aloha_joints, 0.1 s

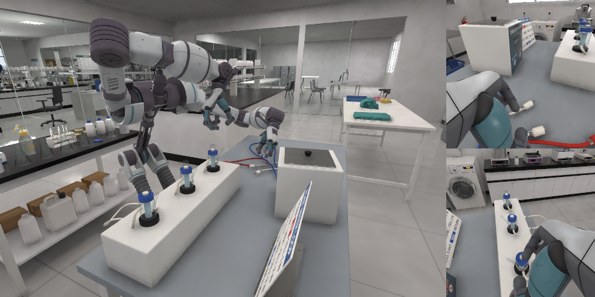R joints 154 26 -109 116 -83 105 17, 650 -71 1124, 48 6 -88, -24 -95 -19, 19, tips 25 31 133, 26 86 135, 9 55 92. L joints 65 58 -32 109 -86 66 -172, 656 219 914, -28 -41 -87, -82 57 0, 19, tips 24 -31 133, 25 -86 135, 9 -54 93. Torso joints 396. Base. Camera 1251 -766 1360, -62 71 -33, 76 65 -2
[1.143, 1.013, -0.559, 1.910, -1.506, 1.154, -3.004, 0.16, 0.024, -0.031, 0.133, 0.025, -0.086, 0.135, 0.009, -0.054, 0.093, 2.684, 0.446, -1.911, 2.021, -1.443, 1.825, 0.300, 0.16, 0.025, 0.031, 0.133, 0.026, 0.086, 0.135, 0.009, 0.055, 0.092, 0.396, 0.000, 0.000, 0.000]

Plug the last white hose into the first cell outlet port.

[1.070, 0.931, -0.417, 1.899, -1.565, 1.266, -3.011, 0.16, 0.024, -0.030, 0.133, 0.025, -0.086, 0.135, 0.009, -0.054, 0.093, 2.683, 0.445, -1.912, 2.022, -1.443, 1.826, 0.301, 0.16, 0.025, 0.031, 0.133, 0.026, 0.086, 0.135, 0.009, 0.055, 0.092, 0.397, 0.000, 0.000, 0.000]
